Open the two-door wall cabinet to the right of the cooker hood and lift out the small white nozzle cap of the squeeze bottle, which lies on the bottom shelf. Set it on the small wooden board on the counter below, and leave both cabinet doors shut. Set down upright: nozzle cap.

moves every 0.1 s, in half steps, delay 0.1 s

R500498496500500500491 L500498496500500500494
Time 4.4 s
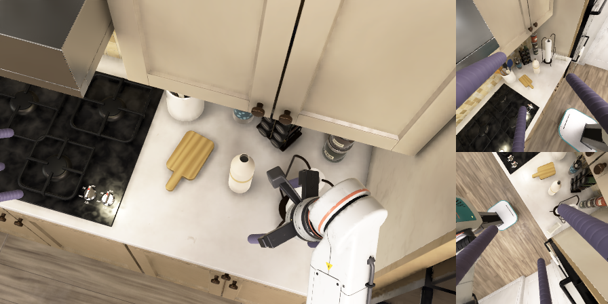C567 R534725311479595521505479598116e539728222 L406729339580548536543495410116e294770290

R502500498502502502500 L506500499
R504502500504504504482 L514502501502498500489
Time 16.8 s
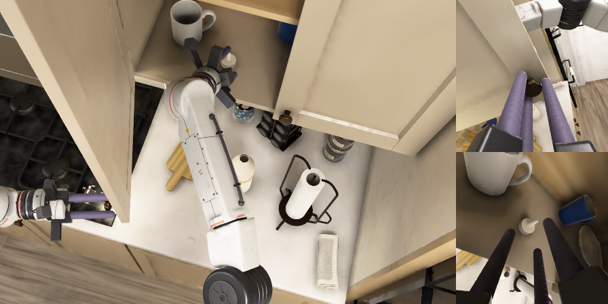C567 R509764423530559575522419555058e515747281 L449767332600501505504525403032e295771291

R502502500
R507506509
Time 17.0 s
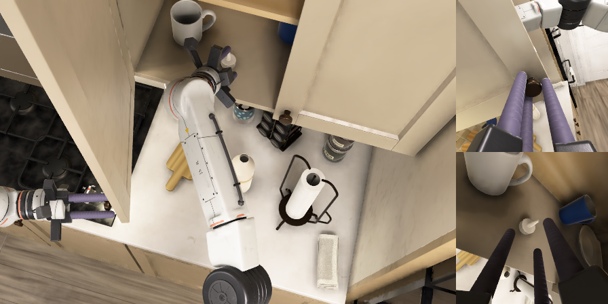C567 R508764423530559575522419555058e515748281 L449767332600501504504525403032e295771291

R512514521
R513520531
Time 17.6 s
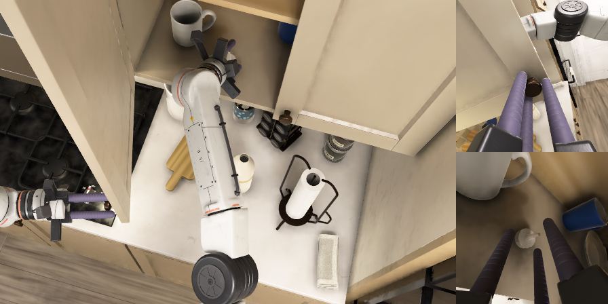C567 R512771432530559575522419555058e509755289 L449767332600501505504525403032e295771291

R507506509
R506502503
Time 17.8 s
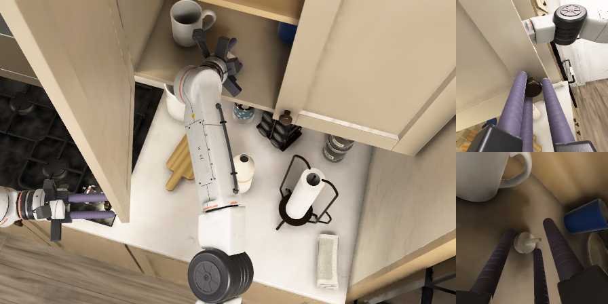C567 R513772435530559575522419555058e507758291 L449767332600501505504525403032e295771291

hold
hold
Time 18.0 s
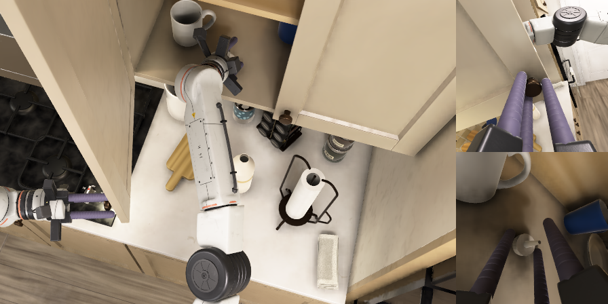C567 R513772435530559575522419555058e506759292 L449767332600501504504525403032e295771291

hold
R501498494500500500483
hold
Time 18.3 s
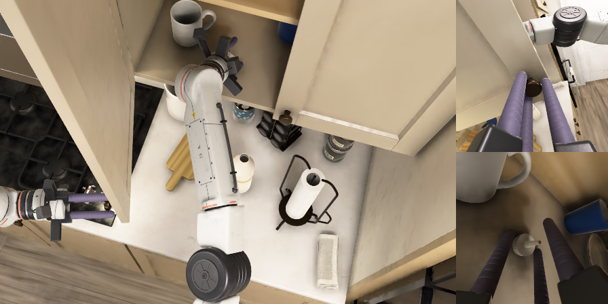C567 R513772435530559575522419555058e506759292 L449767332600501505504525403032e295771291

hold
hold
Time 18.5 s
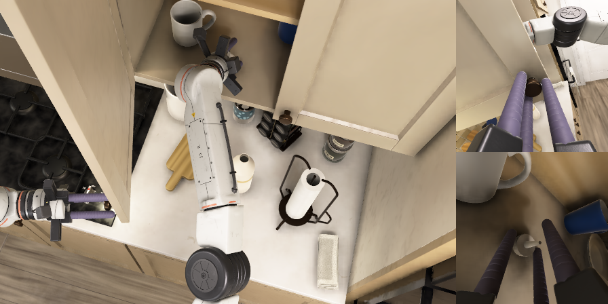C567 R513772435530559575522419555045e506759292 L449767332600501505504525403032e295771291

R503496492
R501492490
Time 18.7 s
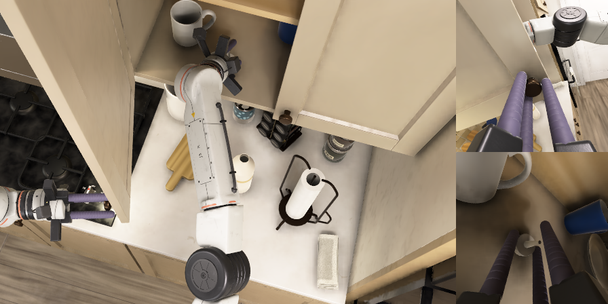C567 R513772435530559575522419555045e506759292 L449767332600501505504525403032e295771291

R499488488502500500506
R497482484
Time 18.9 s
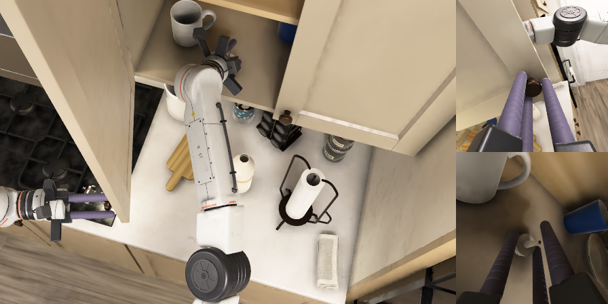C567 R513772435530559575522419555045e506759292 L449767332600501505504525403032e295771291

R498478482500500500500
R499478484
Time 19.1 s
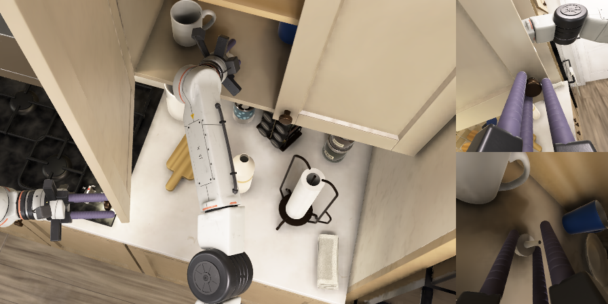C567 R512770434531559575522419554045e507758291 L449767332600501505504525403032e295771291

R499486488
R501494490
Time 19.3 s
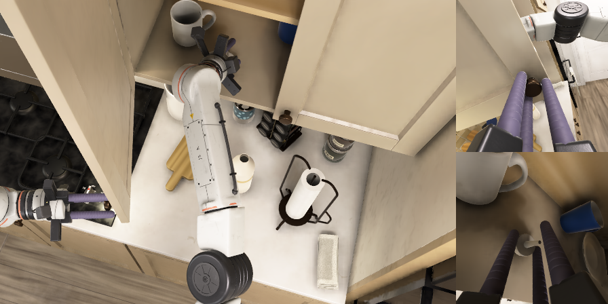C567 R512768433530559575522419554045e507756290 L449767332600501505504525403032e295771291

hold
hold
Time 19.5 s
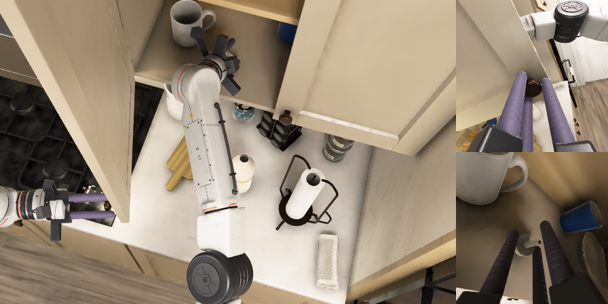C567 R512768433531559575522419554045e507756290 L449767332600501505504525403032e295771291

hold
R501496494
hold
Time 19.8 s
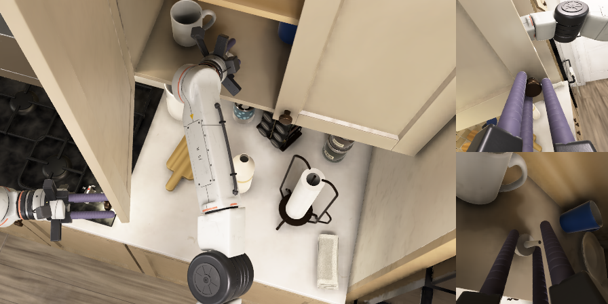C567 R512768433530559575522419555045e507756290 L449767332600501505504525403032e295771291

R499498490
R498498482
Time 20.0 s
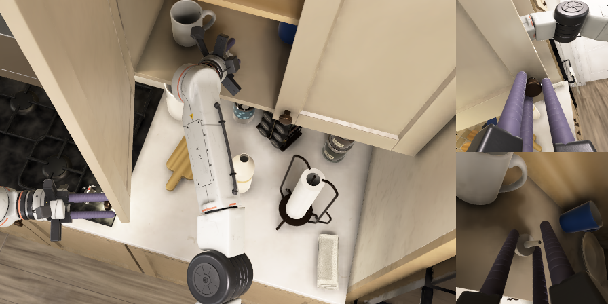C567 R512767433530559575522419555045e507756290 L449767332600501505504525403032e295771291

R495496469
R486494455
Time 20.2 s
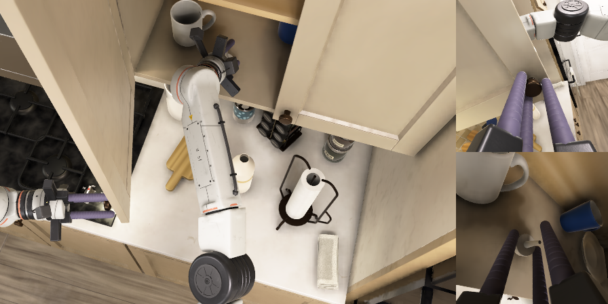C567 R511768431531559575522419554045e508755289 L449767332600501505504525403032e295771291

R481496442
R478496432
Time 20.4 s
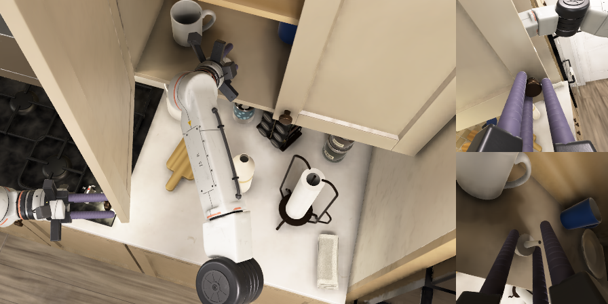C567 R510767427531558575522419554045e513751285 L449767332600501505504525403032e295771291

R475496425
R471494419
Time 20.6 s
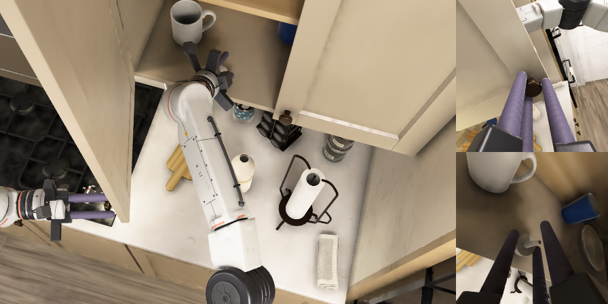C567 R507767420531558575522419554045e517746279 L449767332600500505504525403032e295771291

R471498417
R473508421
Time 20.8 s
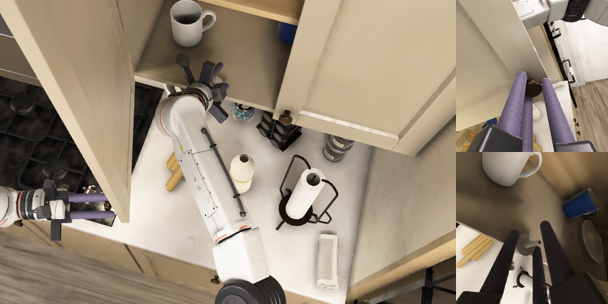C567 R503767412531558576522419554045e521742273 L449767332600501505504525403032e295771291

R478524434
R485544448
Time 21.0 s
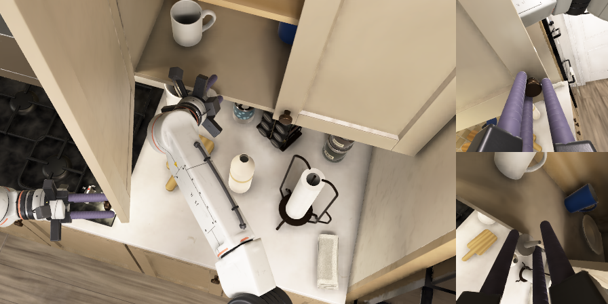C567 R500767404530558576522419554045e525739267 L449767332600500504504525403032e295771291

R489562463
R494580477
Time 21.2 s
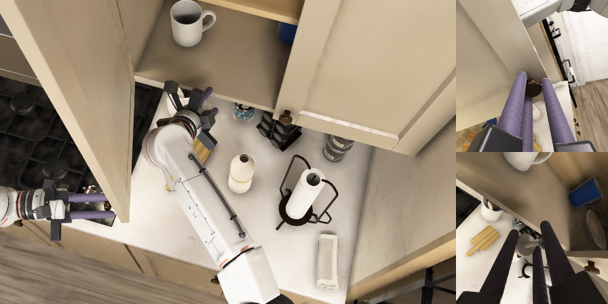C567 R498772398531558575522419554045e527738264 L449767332600500504504525403032e295771291

R499596490
R500604496
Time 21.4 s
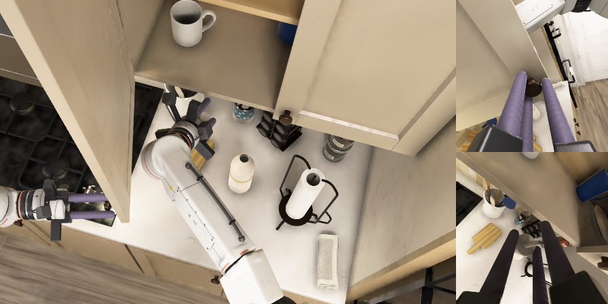C567 R497781396531559575522419554045e529739264 L449767332600501505504525403032e295771291

R500606496
R501606494
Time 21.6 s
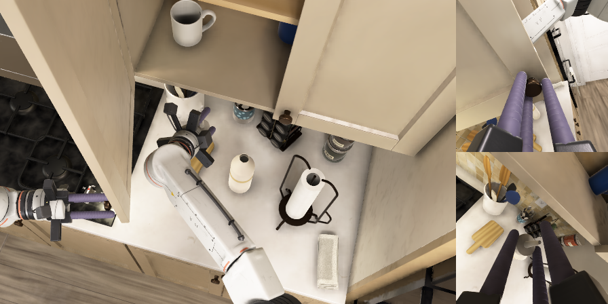C567 R497793396531559575522419554045e531742266 L449767332600501505504525403032e295771291

R500606496
R502606498
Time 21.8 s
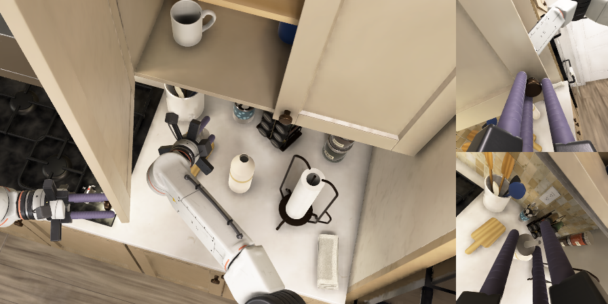C567 R497805396531559575522419554045e532745268 L449767332600501505504525403032e295771291

R498602500
R493598507500498500500
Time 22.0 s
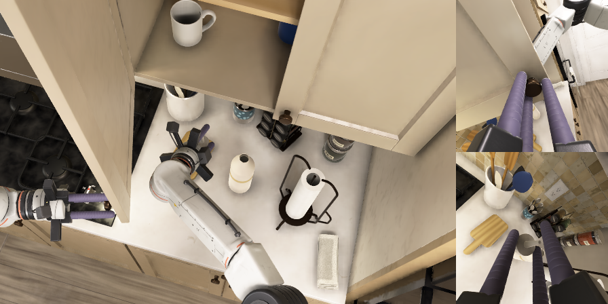C567 R497817396531559575522419554045e533749272 L449767332600501505504525403032e295771291

R486594519500496500500
R481588532500496500500
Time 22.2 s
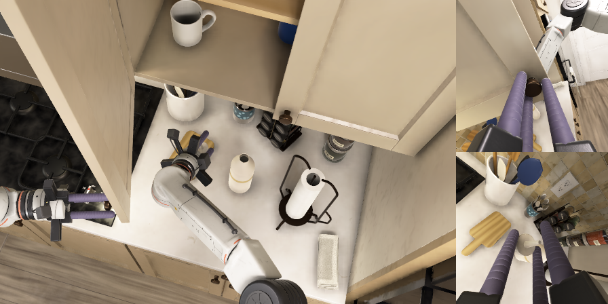C567 R496828397530559575522419555045e532753276 L449767332600501505504525403032e295771291

R476582544500496500500
R469576551502494500500
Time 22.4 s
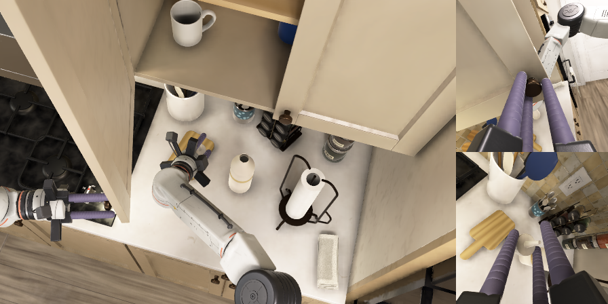C567 R494838401529559575521419555045e530759281 L449767332600501505504525403032e295771291

R469574553502494500500
R474574548502494500500
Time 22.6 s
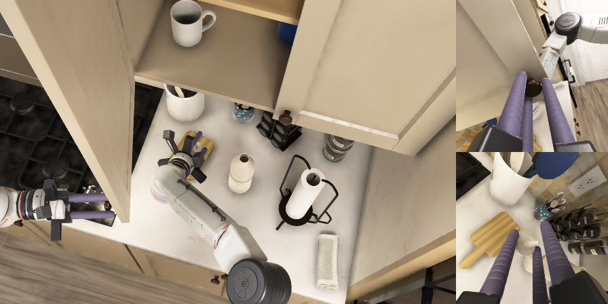C567 R491848407528559576520419556045e526765288 L449767332600501505504525403032e295771291

R480576538
R490578525
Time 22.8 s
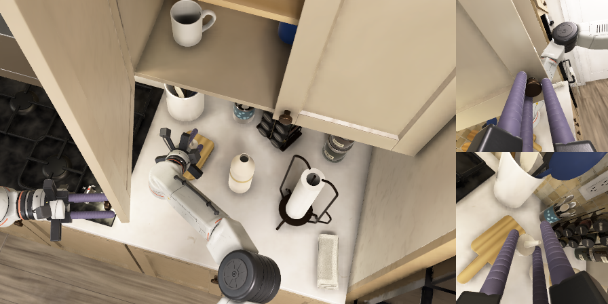C567 R488856413527559576519419556045e522773293 L449767332600501505504525403032e295771291

R499574516500498500500
R501562508
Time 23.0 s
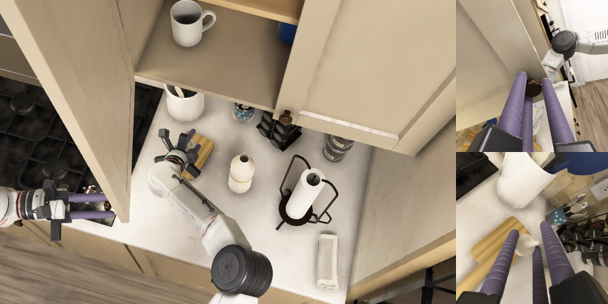C567 R486866416526559576519419556045e519779296 L449767332600501505504525403032e295771291

R504548502
R502530500
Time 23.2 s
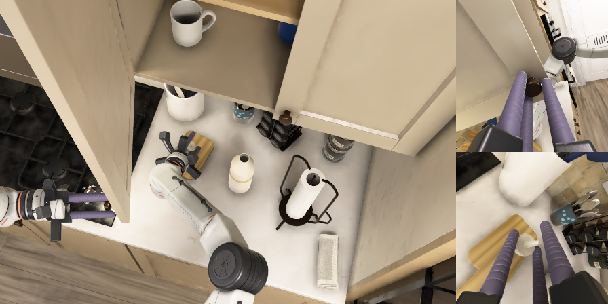C567 R486873418526559576518419556045e517785298 L449767332600501505504525403032e295771291

R502516500
hold
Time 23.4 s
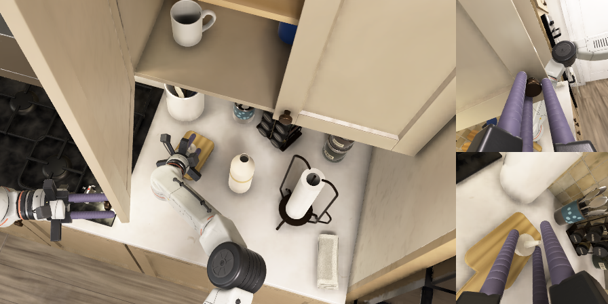C567 R486877418526559577518419556045e517788299 L449767332600501505504525403032e295771291

R502500496
hold
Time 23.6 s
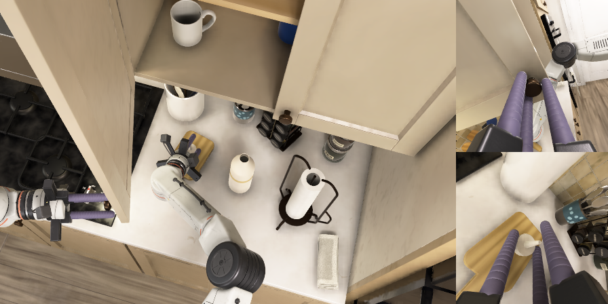C567 R486878418526559577518419556045e516788299 L449767332600501505504525403032e295771291

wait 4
R502496498
hold
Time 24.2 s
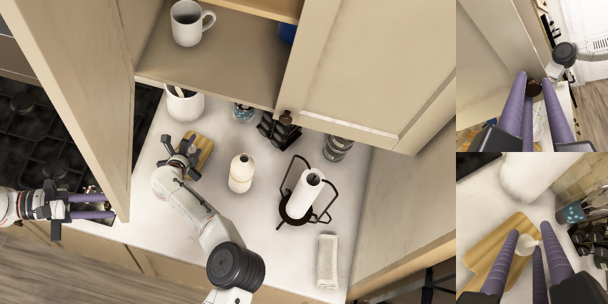C567 R486878418526559577518419556045e517788299 L449767332600501505504525403032e295771291

hold
R502504496
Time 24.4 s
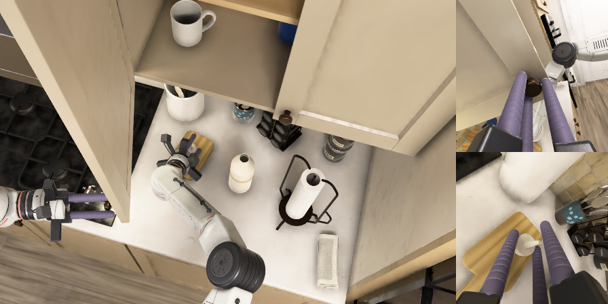C567 R487878419526559577518419556045e516789299 L449767332600501505504525403032e295771291

R502512496
R502522496
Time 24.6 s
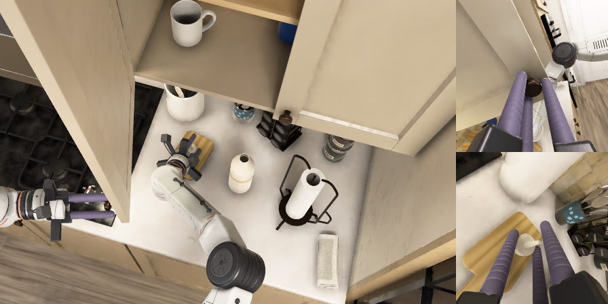C567 R487879419526559576518419556045e516789299 L449767332600501505504525403032e295771291

R500528496
R500526496
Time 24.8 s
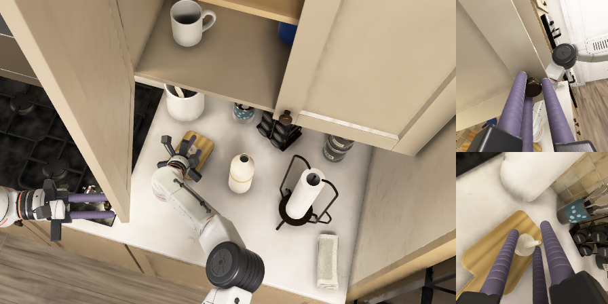C567 R487881419526559576518419556045e516791300 L449767332600501505504525403032e295771291

R500520496
R500510496
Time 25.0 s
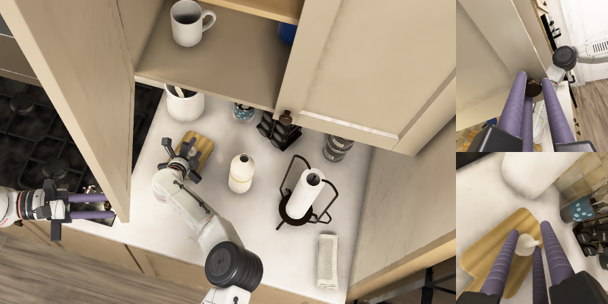C567 R487885419526559576518419556045e516793300 L449767332600501505504525403032e295771291

R500504496
R502500496
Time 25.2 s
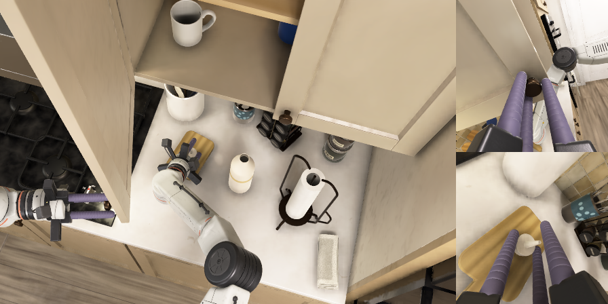C567 R487887419526559577518419556045e515794300 L449767332600501505504525403032e295771291

R502498496502500502513
hold
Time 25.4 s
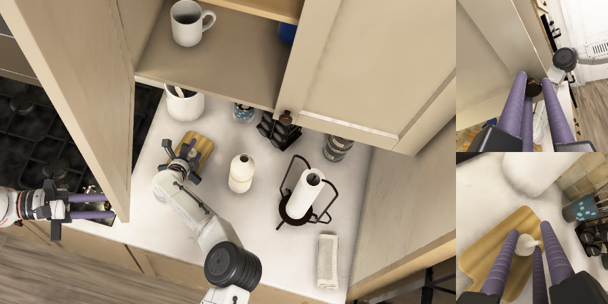C567 R487887418526559577518419556045e515794300 L449767332600501505504525403032e295771291

R500498498500500500500
hold
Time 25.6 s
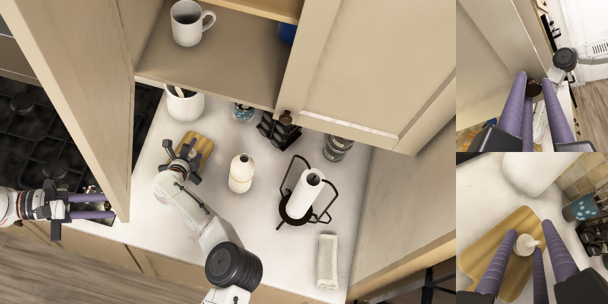C567 R487887418525559577519419556059e516794300 L449767332600501505504525403032e295771291

hold
hold
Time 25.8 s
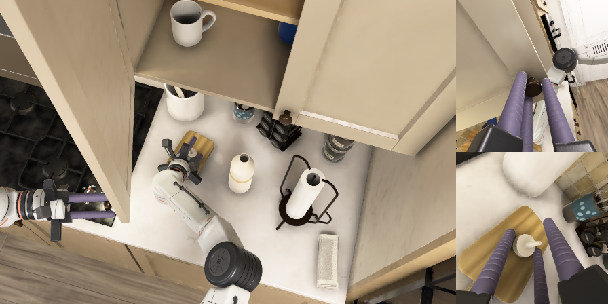C567 R487887419525559577518419556058e515795300 L449767332600501505504525403032e295771291

R501490490 L509494495502498498500
R497484484 L516494495502494498500
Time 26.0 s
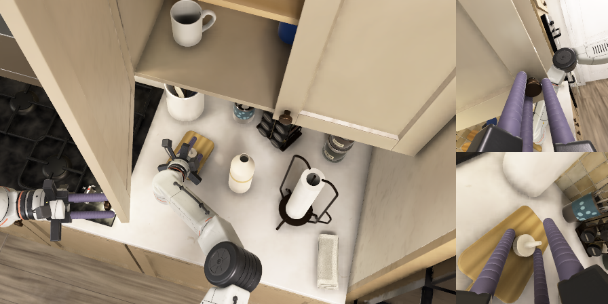C567 R487887418525559577518419556058e515795300 L449767332600500505505525403032e295771291

R496476476 L530494497502490498500
R495468467500500500520 L540494500500486500500
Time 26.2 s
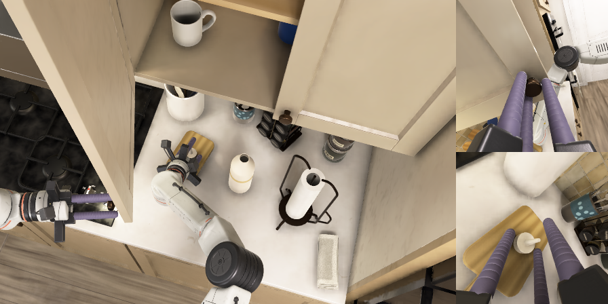C567 R486885417525559577518419556058e516793300 L452767332600500508508525404032e296770292

R496458459e521470488 L550494502500484500500
R496456453500500500539 L558494505500482500500
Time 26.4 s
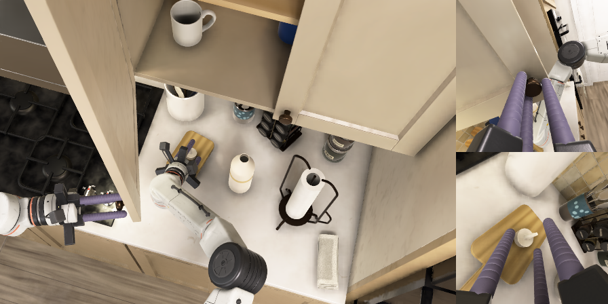C567 R485881413525559577518419556058e518789299 L456767332599500514514526404032e298770295

R505452448 L567496510500480500500e559490563
R512446439 L575494515500478500500e577472563
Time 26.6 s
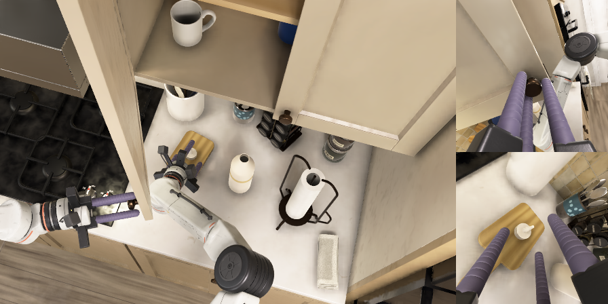C567 R485876408525559577518419556091e521785297 L463767333597500522521526406032e303770301

R518440431500500500519 L582494521500474500500e591458560
R525436428 L584494528500474500500e602454553
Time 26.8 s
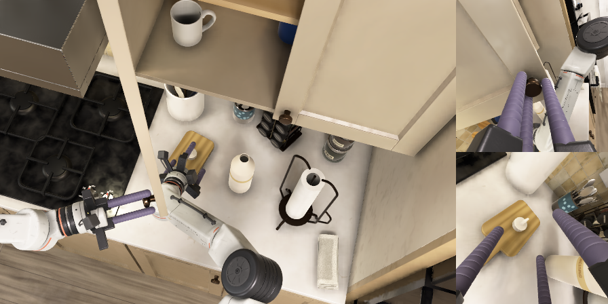C567 R486870401525559577518419556102e525778293 L472767335595500532531526408032e311767308

R526438430 L580494531502474500500e607454544
R522446436 L575494535502474498500e609456534
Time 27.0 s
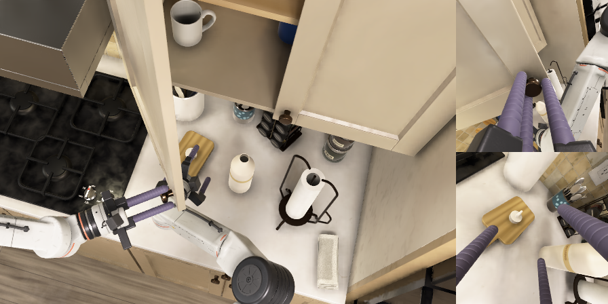C567 R489863393525558577518419556116e530772288 L481767339591501542541526412032e322761314

R517456447 L573494539500474498500
R511470463 L572494545500474500500
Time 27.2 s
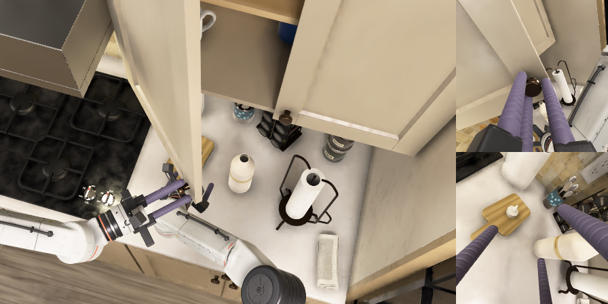C567 R491858386525558577518419556116e534766283 L489767343585500552550526418032e335755317

R506480478 L570494548500474500500
R501492490 L567494554502474500500
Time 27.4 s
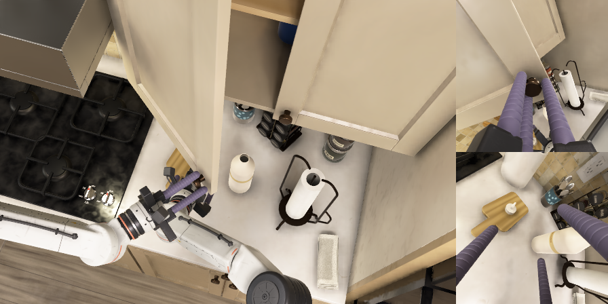C567 R492855383525559577518419556116e536763279 L498767348579501561559526424032e348750318

L563494558502474498500
R498498498 L559494561502472498500
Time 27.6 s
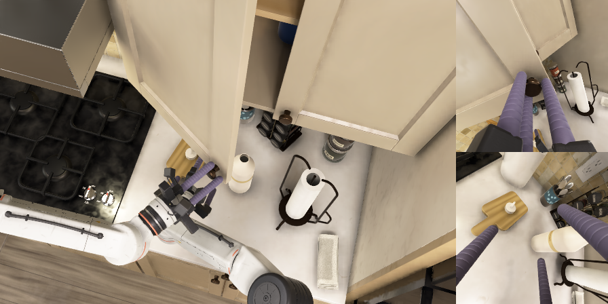C567 R492855383525559577518419556116e537762278 L505767355572501570567526431032e361747318

L555494563502472498500
L550494567502472498500
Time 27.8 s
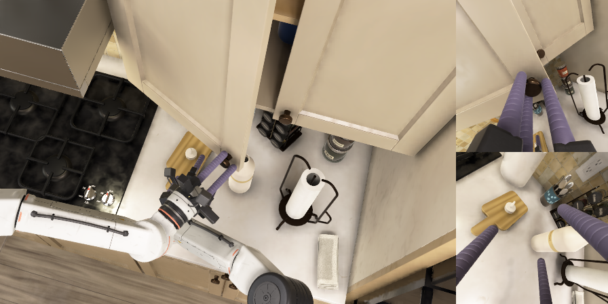C567 R493855383525559577518419556116e537762278 L512767362563501578575526439032e373745317

L546494570502472498500
L542494572502472500500
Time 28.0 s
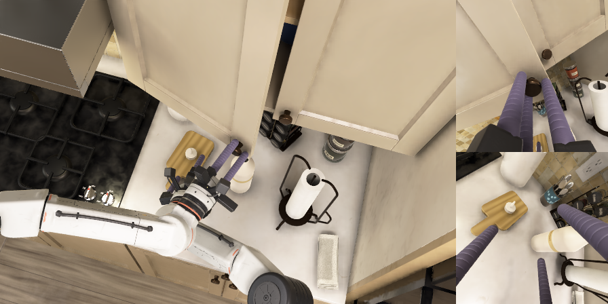C567 R493855383525559577518419556116e537762279 L518767370554501584581526448032e385745316

L536494571502474500500
L530494569502476498500
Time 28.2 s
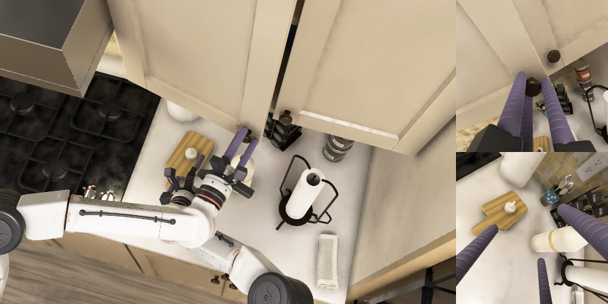C567 R493855383525559577518419556116e537762278 L523767378544501590587526457032e396747314

L523494560502480498500
L516494550502484498500
